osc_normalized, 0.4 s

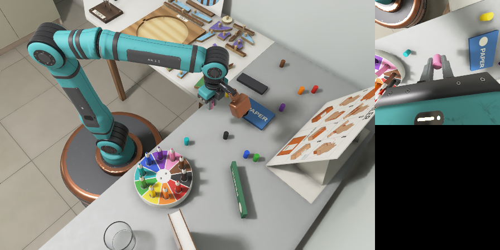R 522 131 148, 0 1 -100, 41 91 0, 20. Base. Camera 704 -513 1027, -22 50 -84, 92 39 -1

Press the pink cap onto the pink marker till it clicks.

[-0.166, -0.574, 0.058, 0.005, -0.012, 0.110, 1.00, 0.000, 0.000, 0.000]
